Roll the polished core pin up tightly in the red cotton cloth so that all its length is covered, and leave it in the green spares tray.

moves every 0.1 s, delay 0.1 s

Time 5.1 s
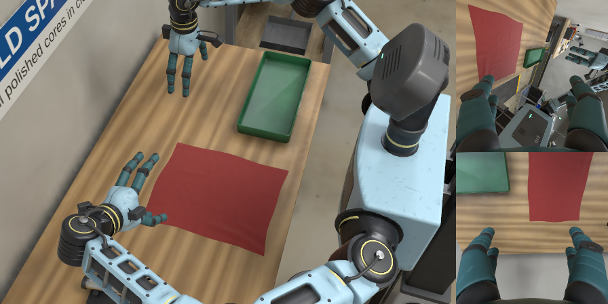C552 R474714477500600500469500405111t519434631i519566631m481566631r481434631e547673497 L458724391542559569505422563112t519566631i519434631m481434631r481566631e499694313

L470507461459508524500e490483527
L467495468463500522500e492482526
L467487473467495521500e494482524
L469482478471493519500e496484523
L473480482476492518500e496487520
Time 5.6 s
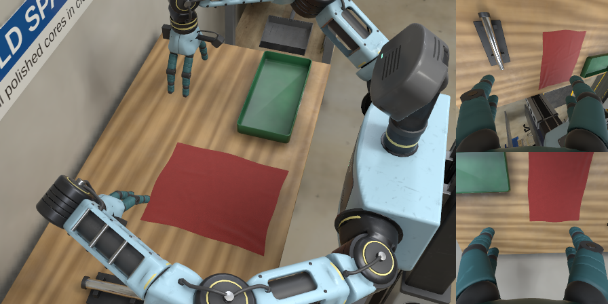C552 R474714478500600500469500405111t519434631i519566631m481566631r481434631e547673497 L445727375521595524528471592112t519566631i519434631m481434631r481566631e497687322

L479480486481493515500e497489517
L484483489486494512500e499492512
L489486492490495509500e499494510
L494492495494497506500
hold
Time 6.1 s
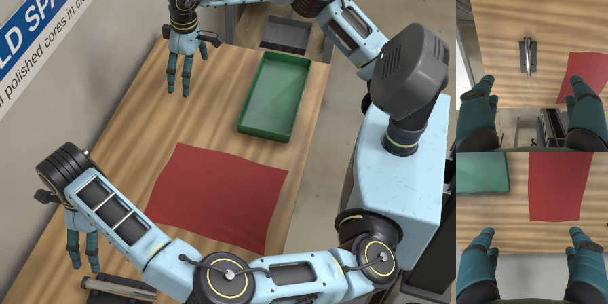C552 R474714478500600500469500405111t519434631i519566631m481566631r481434631e547673497 L436720370502600502522498597112t519566631i519434631m481434631r481566631e496684326

L501498500
hold
hold
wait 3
L503499500
hold
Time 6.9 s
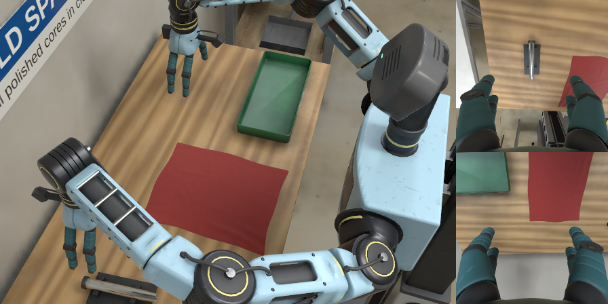C552 R474714478500600500469500405111t519434631i519566631m481566631r481434631e547673497 L435719369500600500522500598112t519566631i519434631m481434631r481566631e496683326

hold
hold
hold
R516504501500489500500t500509500i500491500m500491500r500509500 L502503500t500490500i500509500m500509500r500490500
R530509502500478500500t500512500i500488500m500488500r500512500 L502507500t500488500i500512500m500512500r500488500
R542513502500470500500t500511500i500489500m500489500r500511500 L502510500t500489500i500511500m500511500r500489500
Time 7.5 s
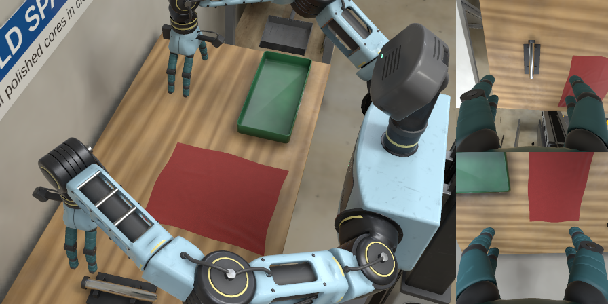C552 R476715477500600500475500403105t519439632i519561632m481561632r481439632e550673501 L436720369500600500522500598105t519560632i519439632m481439632r481561632e496684326

R546514503500467500500t500511499i500490499m500490499r500510499 L502511501t500489500i500511500m500511500r500489500
R547514502500466500500t500511500i500489500m500489500r500511500 L502511501t500489500i500511500m500511500r500489500
R546514502500466499500t500511500i500489500m500489500r500511500 L501511500t500489500i500511500m500511500r500489500
R545514501500466499500t500512500i500488500m500488500r500512500 L501510499t500491500i500511500m500511500r500489500
R545514501500467498500t500512500i500489500m500489500r500511500 L501509499t500496500i500504500m500504500r500496500
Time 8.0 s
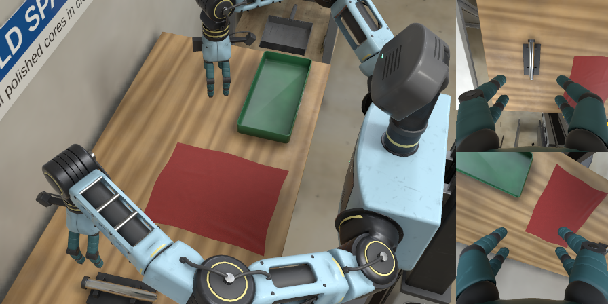C552 R494721478499600500522501403071t519457631i519545631m481545631r481455631e564677514 L436725370500600500522500598071t519543631i519455632m481455632r481545631e496686324

R545514501500466499500t500512500i500489500m500489500r500511500 L502508500t500497500i500504500m500504500r500496500
R546514502499466499500t500512500i500488500m500488500r500512500 L502508500
R546515502499466499500t500505500i500488500m500488500r500512500e531515517 L502507500t500493499i500511499m500511499r500489499
R546515502500467498500t500505500i500495500m500495500r500505500 L501507500t500498500i500503500m500503500r500497500
R545514501500467498500t500503500i500494500m500494500r500506500 L501507500t500501500r500500499
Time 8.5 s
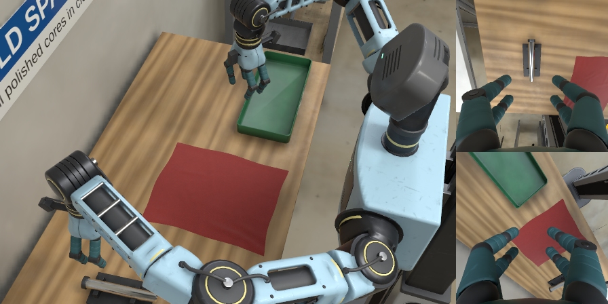C552 R513728479499600500566501425038t519473631i519528632m481528632r481472632e578683522 L436728370500600500522500598055t519536631i519464631m481464631r481536631e496687323

R545514501500466499500t500505499i500493498m500493498r500507498 L501507499i500497500m500497500r500503500
R545514501500466499500t500501500i500497500m500497500r500503500 L501506499
R543514502500468499500i500499500m500499500r500501500 L501506500
R532510501500477499500
hold
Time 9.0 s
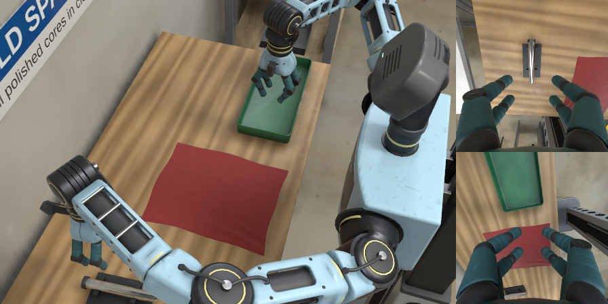C552 R531734480499600500593501463031t519476631i519523631m481523631r481477631e592692527 L436731370500600500522500598059t519538631i519462631m481462631r481538631e496688323

L501500499
hold
hold
hold
hold
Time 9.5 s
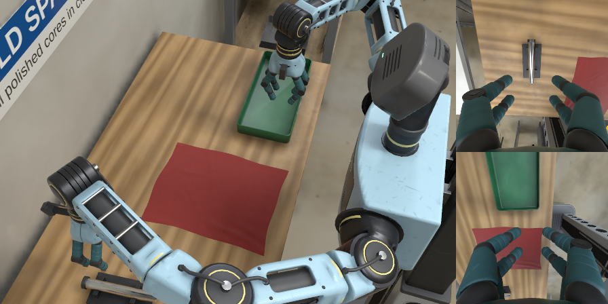C552 R533734480500600499595500469031t519476631i519524631m481524631r481477631e592693527 L436732370500600500522500598060t519538631i519462631m481462631r481538631e496688323

hold
R503499500
hold
hold
hold
hold
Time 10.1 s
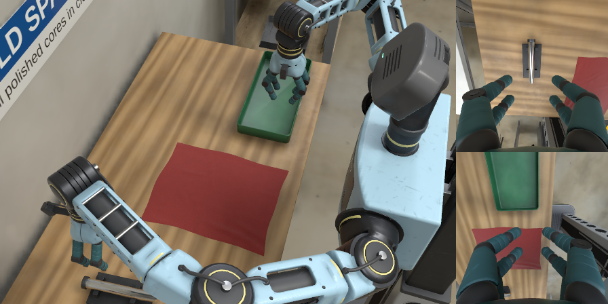C552 R534734480500600499595500469031t519476631i519524631m481524631r481477631e593693527 L436732370500600500522500598060t519538631i519462631m481462631r481538631e496688323

R501501499 L501501500
R501506499e499504499 L501506500e499506502
R501513499e499511499 L501513500e499513502
R501521500e499519500 L501521499e500521502
R501528500e499525500 L501527499e499526501
R501529500e499527500 L501529499e499527501
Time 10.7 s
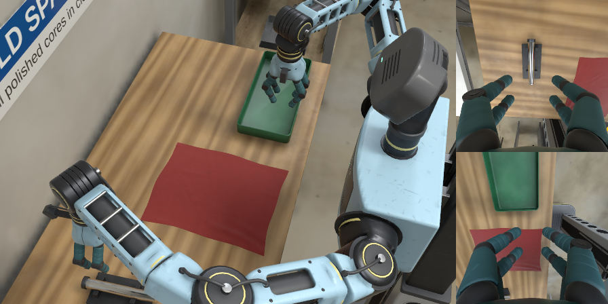C552 R534739480500600500595500469031t519476631i519524631m481524631r481477631e593698527 L436737370500600500522500598060t519538631i519462631m481462631r481538631e496694323

R501529500e499527500 L502530500e499528501
R501527500e498526500 L502528500e499527501
R501525500e498524500 L502525500e499525501
R501522499e498522500 L501521499e499522502
R501522499e498522500 L501521499e499523502
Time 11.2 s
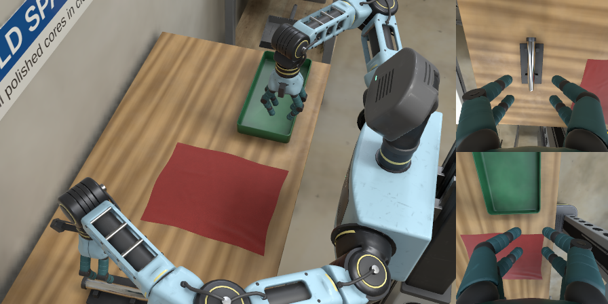C552 R534751480500600500595500469031t519476631i519524631m481524631r481477631e593709527 L436749370500600500522500598060t519538631i519462631m481462631r481538631e496705322

R501522499e498522500 L501521499e499523502
R501521500e499522500 L501521500e499523502
R501520500e499521499 L501520500e499522503
R501523500e499523500 L501523500e500524502
R501524500e498524500 L501524499e500525502
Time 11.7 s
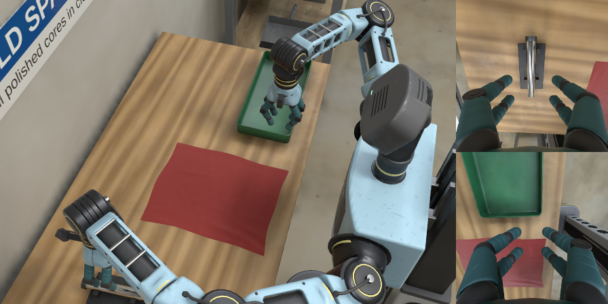C552 R534760480500600499595500469031t519476631i519524631m481524631r481477631e593719527 L436758370500600500522500598060t519538631i519462631m481462631r481538631e496714323

R501525499e498525500 L501525499e499525502
R501523499e498524500 L501523499e499525502
R501518499e498522499 L501518500e500522503
R501511500e498515499 L501511500e500516503
hold
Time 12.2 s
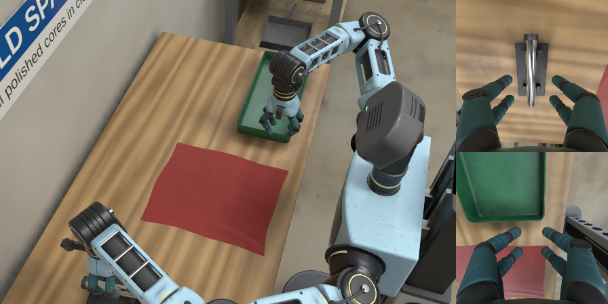C552 R534770480500600500595500469031t519476631i519524631m481524631r481476631e593729527 L436768370500600500522500598060t519538631i519462631m481462631r481538631e496724323

hold
hold
hold
L501512499t500495500i500505500m500505500r500495500
L501523499
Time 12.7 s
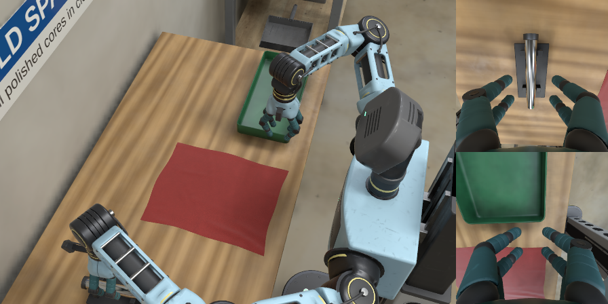C552 R534771480500600500595500469031t519476631i519524631m481524631r481476631e593729527 L436769370500600500522500598058t519537631i519463631m481463631r481537631e496725323

L501530499t500495500i500505500m500505500r500495500
L501529499500499500500t500495500i500505500m500505500r500495500
L501525499t500495500i500505500m500505500r500495500
L502520499t500495500i500505500m500505500r500495500
L502515499t500495500i500505500m500505500r500495500
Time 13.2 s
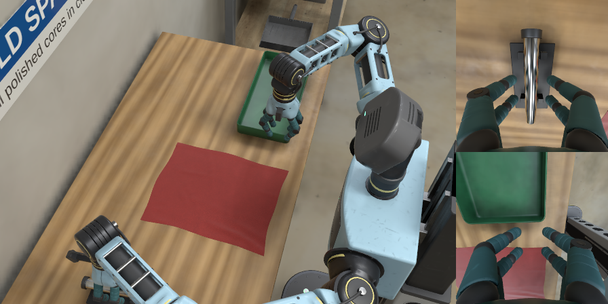C552 R534771480500600499595500469031t519476631i519524631m481524631r481476631e593729527 L436780369500600500521500598042t519529631i519470631m481470631r481530631e495729321

L501511499t500495500i500505500m500506500r500495500
L501507499t500495500i500506500m500506500r500495500
Lt500494500i500506500m500506500r500495500
L501501500t500494500i500506500m500506500r500495500
Lt500494500i500506500m500506500r500495500
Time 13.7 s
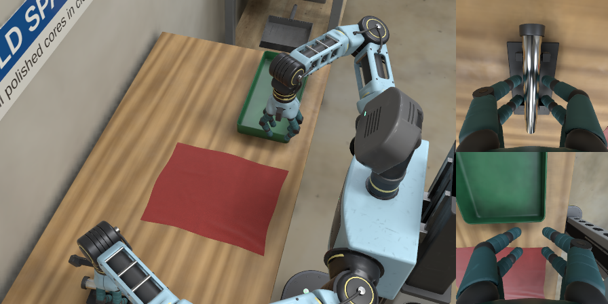C552 R534771480500600499595500469031t519476631i519524631m481524631r481476631e593729527 L436784369500600500521500598026t519520631i519478631m481479631r481522631e495730321

Lt500494500i500506500m500506500r500495500
Lt500494500i500506500m500501500r500495500
Lt500500499i500501500r500495500
Lt500500499i500500499r500495500
Lt500493498i500510497m500509497r500494498
Lt500484494i500524490m500523491r500481492
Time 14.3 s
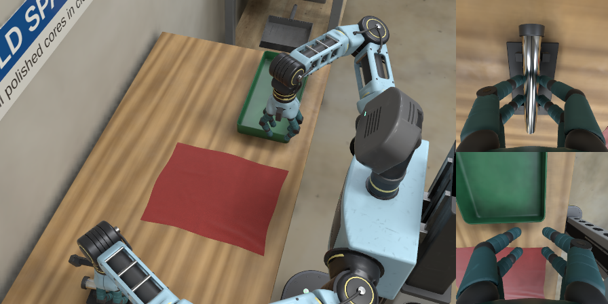C552 R534771480500600499595500469031t519476631i519524631m481524631r481476631e593729527 L436784369500600500521500598020t519517631i519481632m481480632r481516632e495730321

Lt500477489i500534482m500534482r500470483
Lt500476488i500536479m500535480r500468481
hold
Li500535480
L501497499
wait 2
L501482500
L503468501500499500500
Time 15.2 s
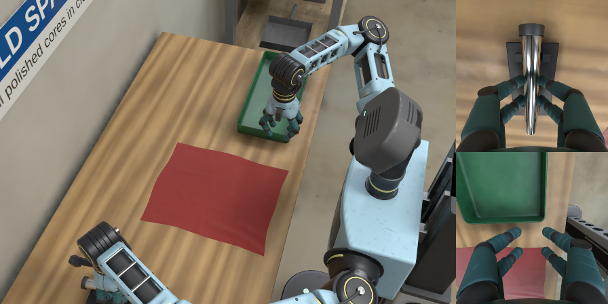C552 R534771480500600499595500469031t519476631i519524631m481524631r481476631e593729527 L436784369500600500521500598016t519515631i519483631m481483631r481515631e495730321

L510460509500494500500
L520463518500487500500
L530475527500482500500
L535486532500478500500
L538494534500477500500e501491504
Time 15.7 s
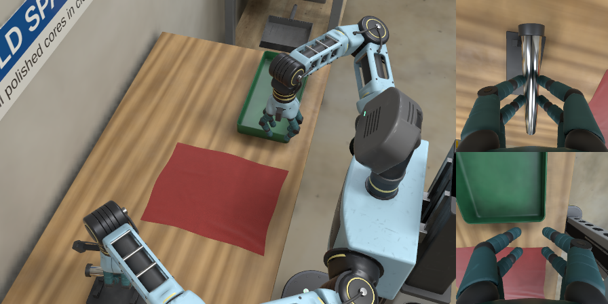C552 R534771480500600499595500469031t519476631i519524631m481524631r481476631e593729527 L444771377500600500503500600016t519515631i519483631m481483631r481515631e496725321

L538497535500476500500e500491507
L539498535500476500500e500491508
L539499535500476500500e499492510
L539499535500476499500e498492513
L538499535500476499500e498491515
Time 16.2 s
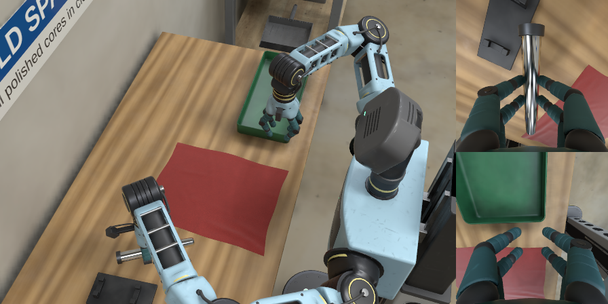C552 R534771480500600499595500469031t519476631i519524631m481524631r481476631e593729527 L459771391500600500469500595016t519515631i519483631m481483631r481515631e496722324

L538498535501476499500
L538498535501476500500
L538498534500476500500
L538498535500476500500
L538498534500476500500
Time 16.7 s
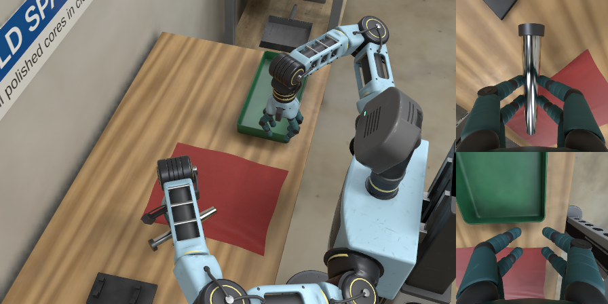C552 R534771480500600500595500469031t519476631i519524631m481524631r481476631e593729527 L475771406500600500438500578016t519515631i519483631m481483631r481515631e495718332

L538499534501476500500
L538499534501476500500
L538499534501476499500
L538498534500476499500e504487533
L538498534500476500500e506487534
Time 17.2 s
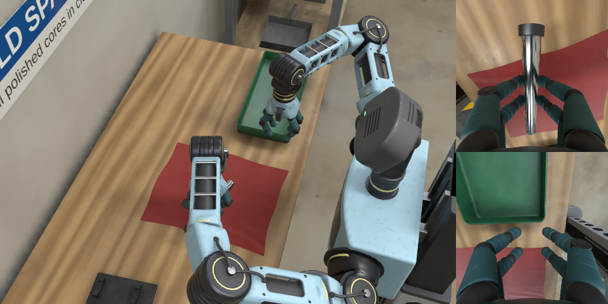C552 R534771480500600499595500469031t519476631i519524631m481524631r481476631e593729527 L490772421500600500415500552016t519515631i519483631m481483631r481515631e496713344

L538500534500476500500e508487535
L536504532501477500500
L530517527501481500500
L523530519501486500500
L513535510500492499500
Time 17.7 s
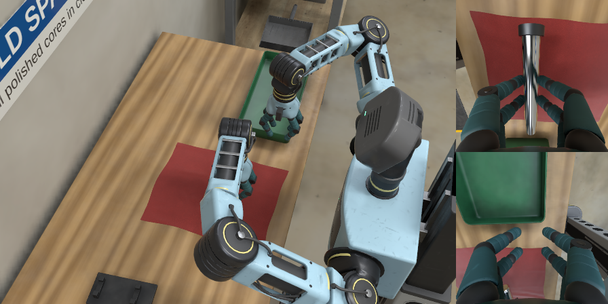C552 R534771480500600499595500469031t519476631i519524631m481524631r481476631e593729527 L504777434499600500403500524016t519515631i519483631m481483631r481515631e498710358

L506531504
L502522500
L501514499501500500500
Lt500478490r500468481
L501501499
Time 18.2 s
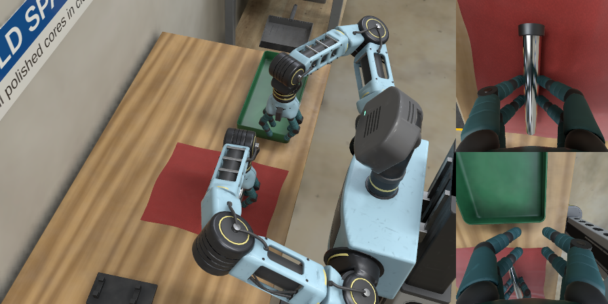C552 R534771480500600499595500469031t519476631i519524631m481524631r481476631e593729527 L505787435500600500402500521016t519515631i519483631m481483631r481515631e497714361

hold
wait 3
L501499498
hold
hold
L500498498
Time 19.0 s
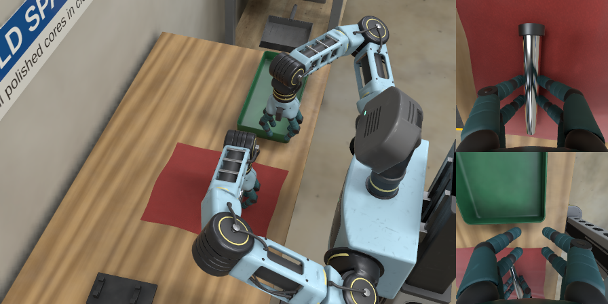C552 R534771480500600499595500469031t519476631i519524631m481524631r481476631e593729527 L505788435500600500402500521016t519515631i519483631m481483631r481515631e497714361

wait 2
L501499499t500488496i500519492m500519493r500482492
L501499499t500501500i500501500m500499500r500499500
Lt500502500i500498500m500498500r500502500
Lt500504500i500496500m500496500r500504500
Lt500506499i500494499m500495499r500506499
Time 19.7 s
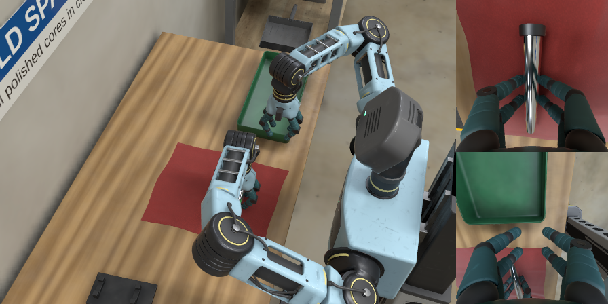C552 R534771480500600499595500469031t519476631i519524631m481524631r481476631e593729527 L505788435500600500402500521022t519518631i519480632m481479632r481518631e497714361

Lt500506499i500494499m500495499r500507499
Lt500504500i500497500m500498500r500504500
Li500499500
R499502492 L501492498i500501500
R497506479 L501478498
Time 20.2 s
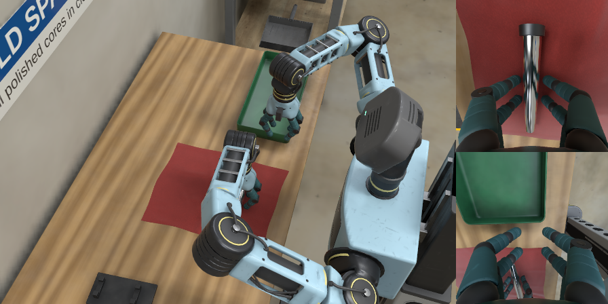C552 R534771480500600499595500469031t519476631i519524631m481524631r481476631e593729527 L505787435500600500402500521032t519524631i519475631m481476631r481524631e497714361

R494510466501500500500 L504471491500501500500
R492511460 L508476480500502500500
R491512458 L513487468500504500500
R492512458 L516496461500505500500
R492513458e461482483 L517501459500505500500
